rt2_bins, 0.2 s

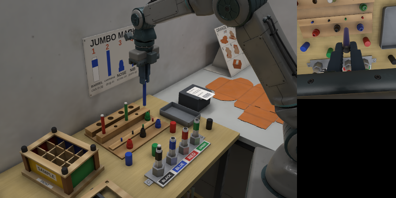R 588 -150 224, 0 0 -100, -30 -95 0, 12. Camera 204 667 652, 36 -79 -49, -91 -41 0

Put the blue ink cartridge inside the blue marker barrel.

0 102 149 135 128 128 128 232
